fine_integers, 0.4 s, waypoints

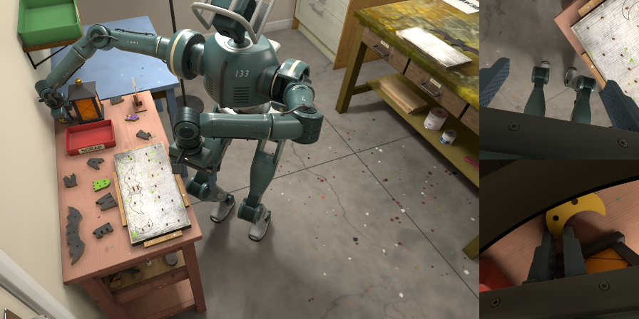R 323 -686 19, -24 -10 -97, -73 -63 25, 11. L 494 105 265, 0 0 -100, 0 -100 0, 110. Base. Camera 977 500 1027, -59 -31 -74, -47 88 1
32341,-68551,1855,26600,-12374,-2565,1062,49447,10500,26517,-31415,-13,-10,11000,0,0,0

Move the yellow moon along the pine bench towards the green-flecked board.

32341,-68551,2255,26595,-12383,-2564,848,49421,10502,26548,-31416,-12,-10,11000,-4,15,0
